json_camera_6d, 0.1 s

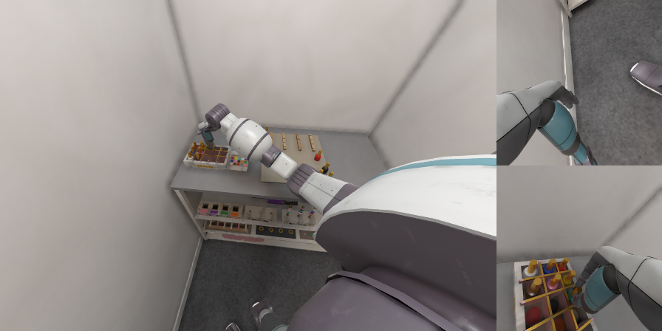R -217 -125 915, -2 65 76, -60 -62 51, 5, tips 21 39 153, 24 73 155, 9 56 79. L -334 1014 797, 4 96 28, 37 25 -90, 119, tips 22 14 152, 30 -130 154, 6 -130 154. Base. Head -32 49. Camera 1541, 0 -66 -75
{"right": {"position": [-0.217, -0.125, 0.915], "rotation": [-0.799, 0.449, -0.400, -0.601, -0.616, 0.509], "gripper": 0.005, "thumb": [0.021, 0.039, 0.153], "index": [0.024, 0.073, 0.155], "middle": [0.009, 0.056, 0.079]}, "left": {"position": [-0.334, 1.014, 0.797], "rotation": [0.929, -0.138, 0.343, 0.368, 0.245, -0.897], "gripper": 0.119, "thumb": [0.022, 0.014, 0.152], "index": [0.030, -0.130, 0.154], "middle": [0.006, -0.130, 0.154]}, "base": [0.000, 0.000, 0.000], "head": [-0.550, 0.848]}

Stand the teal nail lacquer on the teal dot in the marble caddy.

{"right": {"position": [-0.217, -0.128, 0.912], "rotation": [-0.799, 0.449, -0.400, -0.601, -0.616, 0.509], "gripper": 0.010, "thumb": [0.021, 0.034, 0.153], "index": [0.023, 0.078, 0.155], "middle": [0.009, 0.056, 0.080]}, "left": {"position": [-0.334, 1.014, 0.798], "rotation": [0.929, -0.138, 0.343, 0.368, 0.246, -0.897], "gripper": 0.119, "thumb": [0.022, 0.014, 0.152], "index": [0.030, -0.130, 0.154], "middle": [0.006, -0.130, 0.154]}, "base": [0.000, 0.000, 0.000], "head": [-0.549, 0.848]}
